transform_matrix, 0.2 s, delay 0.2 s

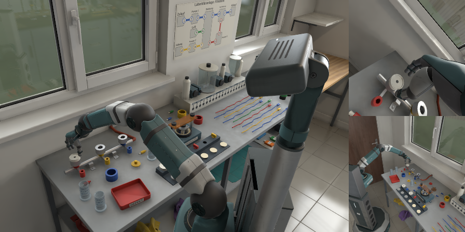R 686 -368 138, 0 0 -100, 85 -52 0, 55, tips 15 12 124, 21 82 125, 4 82 125. Base. Camera 115 641 1025, 9 -85 -53, -99 -14 5
matrix: 0.522 0.853 0.000 0.686 0.853 -0.522 -0.003 -0.368 -0.002 0.002 -1.000 0.138; gripper: 0.055; thumb: 0.015 0.012 0.124; index: 0.021 0.082 0.125; middle: 0.004 0.082 0.125
base: 0.000 0.000 0.000

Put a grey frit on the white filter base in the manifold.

matrix: 0.590 0.808 0.002 0.601 0.808 -0.590 0.001 -0.374 0.002 0.001 -1.000 0.141; thumb: 0.015 0.011 0.125
